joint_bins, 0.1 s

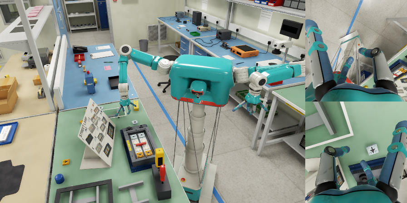R joints 72 111 -110 123 -93 49 140, 252 -519 92, 0 0 -100, 44 90 0, 40, tips 0 -29 122, 95 0 109, 0 24 122, -94 0 110. L joints 109 98 -92 134 -66 86 74, 301 339 311, -1 0 -100, 94 34 -1, 22, tips 0 18 123, 95 0 110, 0 -18 124, -96 0 108. Torso joints 532. Base. Camera 1510 197 1071, -79 -31 -53, -35 94 -3

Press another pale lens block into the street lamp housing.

141 135 112 116 136 127 119 97 128 128 128 128 128 128 128 128 128 129 128 129 129 128 129 128 129 129 128 45 128 128 128 128 128 128 128 128 128 128 128 128 126 128 128 128
